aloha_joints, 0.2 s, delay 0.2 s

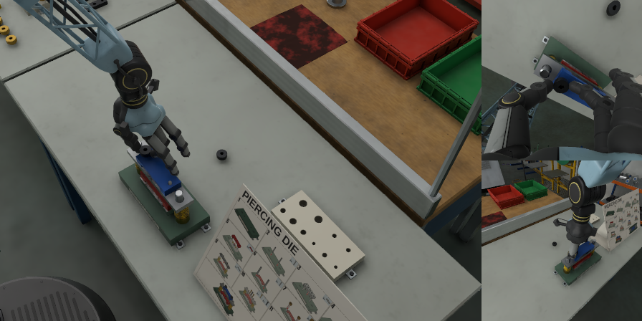R joints -8 24 -3 129 3 27 52, 546 48 1020, 0 0 -100, 66 -75 0, 28, tips 0 -28 176, 30 95 176, 0 23 178, -30 95 176. Torso joints 607. Base. Camera 389 -820 2118, 26 54 -80, 90 -43 0
[-0.148, 0.411, -0.057, 2.255, 0.049, 0.476, 0.901, 0.18, 0.000, -0.028, 0.176, 0.030, 0.095, 0.176, 0.000, 0.023, 0.178, -0.030, 0.095, 0.176, 0.607, 0.000, 0.000, 0.000]

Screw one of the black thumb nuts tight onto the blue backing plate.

[0.030, 0.414, 0.145, 2.255, -0.120, 0.478, 0.281, 0.19, 0.000, -0.028, 0.176, 0.030, 0.099, 0.174, 0.000, 0.025, 0.178, -0.030, 0.100, 0.174, 0.607, 0.000, 0.000, 0.000]
